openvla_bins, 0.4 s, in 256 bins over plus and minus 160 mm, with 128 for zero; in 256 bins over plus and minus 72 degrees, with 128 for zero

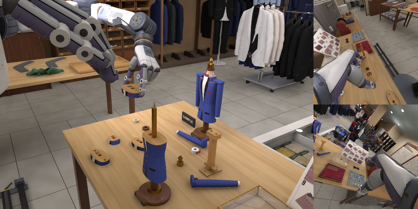R -104 -12 254, 31 82 49, 88 -44 16, 96, tips 15 -12 123, 21 106 124, 4 106 125, -13 107 122, -28 104 102. L -72 -51 860, -36 92 16, -53 -34 77, 59, tips 16 3 124, 15 -97 125, 6 -45 62, -10 -43 56, -22 -42 50. Camera 1458, 0 -92 -40

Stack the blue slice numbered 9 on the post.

128 128 128 128 128 128 255 128 128 128 128 128 128 128 128 128 128 128 128 128 128 128 159 121 63 128 129 129 117 128 128 128 128 128 128 128 128 128 128 128 128 128 128 128
